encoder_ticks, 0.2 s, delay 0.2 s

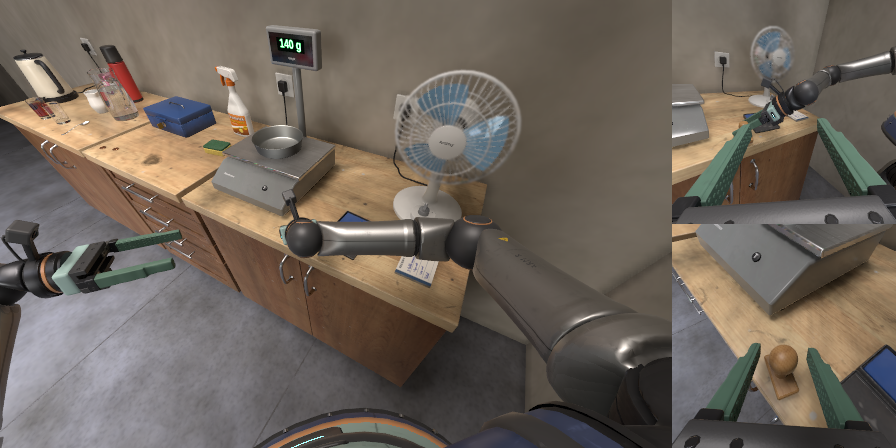R joints 65 20 -86 90 -164 71 80, 598 -49 922, 78 2 -63, 3 -100 1, 56. L joints 24 33 -1 88 -62 87 -55, 460 179 1071, 9 -99 -7, -97 -10 24, 80. Torso joints 391. Camera 117 -23 1413, 67 -19 -72, -28 -96 0
2786,2273,1068,3069,184,2853,2954,56,2317,2429,2031,3045,1342,3034,1422,80,391

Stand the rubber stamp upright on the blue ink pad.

2785,2272,1069,3069,183,2853,2954,0,2317,2429,2031,3045,1342,3034,1422,80,391
